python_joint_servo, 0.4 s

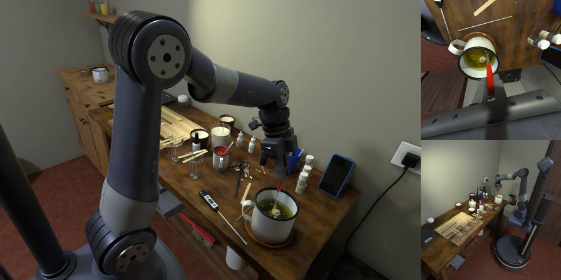R joints 7 20 88 -21 68 -97, 476 -127 193, 4 -35 -94, 99 13 0, 15. Torso joints 532. Base. Camera -37 -328 618, 61 58 -54, 71 -71 4
arm.servo_j([0.124, 0.358, 1.538, -0.374, 1.180, -1.692])
arm.gripper.move(0.015)
torso.move(0.532)
base.move(0.000, 0.000, 0.000)

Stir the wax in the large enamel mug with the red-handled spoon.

arm.servo_j([0.092, 0.272, 1.648, -0.373, 1.168, -1.653])
arm.gripper.move(0.008)
